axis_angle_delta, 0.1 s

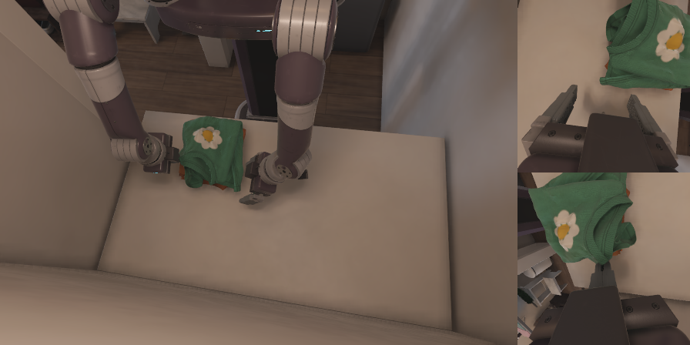R 430 -165 137, -27 -1 -96, 96 5 -27, 3. L 467 47 104, 1 -53 -85, -100 0 -1, 94. Base. Camera 715 188 916, -32 -14 -94, -14 99 -9

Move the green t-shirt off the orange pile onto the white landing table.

right position: 0.0 0.0 0.0; rotation: 0.80 -0.60 0.01 0.1; gripper: 0.4
left position: 0.0 -0.1 0.0; rotation: 0.07 1.00 0.00 0.4
base: 0.0 0.0 0.0
